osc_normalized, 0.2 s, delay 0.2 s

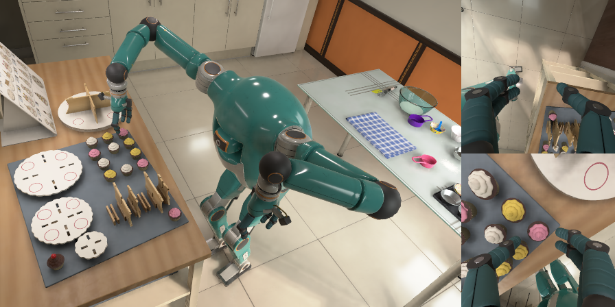R 406 -344 74, 1 0 -100, -73 -68 0, 55, tips 0 -37 146, 12 36 147, -12 36 146. L 340 377 221, 0 1 -100, 100 0 0, 59, tips 0 39 146, 12 -38 146, -12 -38 146. Base. Camera 789 691 981, -51 -52 -69, -79 59 13

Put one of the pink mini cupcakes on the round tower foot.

[0.003, 0.001, -0.026, 0.000, 0.000, 0.000, 0.13, 0.000, 0.000, 0.000, 0.000, 0.000, 0.000, 0.000, 0.000, 0.000, 0.000, 0.000, 0.000, 0.000, 0.000, 0.000, 0.05, 0.000, 0.000, 0.000, 0.000, 0.000, 0.000, 0.000, 0.000, 0.000, 0.000, 0.000, 0.000]
